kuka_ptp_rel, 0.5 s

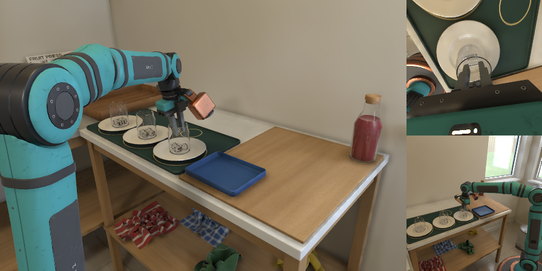R joints -23 3 97 -4 72 121, 672 238 98, 15 -1 -99, 98 -13 15, 21. Camera -60 -451 500, 72 57 -40, 61 -79 -4

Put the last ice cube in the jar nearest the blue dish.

PTP_REL {A1 -0.10, A2 2.01, A3 0.43, A4 -0.75, A5 2.03, A6 0.09}
GRIP(18.2)
